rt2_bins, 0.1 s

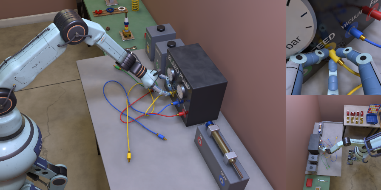R 670 136 912, 74 -31 -59, -66 -49 -57, 15, tips 0 -18 146, 14 6 147, -12 6 146. Base. Camera 363 -894 1931, 13 70 -70, 99 -17 1

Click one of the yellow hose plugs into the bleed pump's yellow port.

0 128 128 128 142 130 128 255 128 129 128 128 128 128 128 128 128 128 128 128
